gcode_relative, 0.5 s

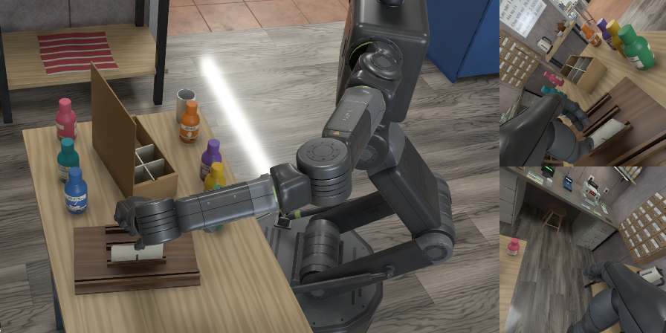R 517 -31 382, 0 0 -100, 100 0 0, 96, tips 15 -12 123, 21 106 124, 4 106 125, -13 107 122, -28 104 102. L 437 570 85, 19 -2 -98, -34 94 -9, 17, tips 15 -30 124, 24 -62 125, 6 -63 125, -10 -41 66, -22 -39 59. Base. Camera 238 1414 1117, 1 -73 -68, -98 -14 14

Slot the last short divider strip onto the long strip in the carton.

T2 G91 G1 X-0.4 Y0.2 Z-19.9 A0.0 B0.0 C0.0 S3.4
T2 M100 (thumb) -0.8 -3.5 0.0
T2 M100 (index) 0.1 4.7 0.6
T2 M100 (middle) 0.0 7.2 0.1
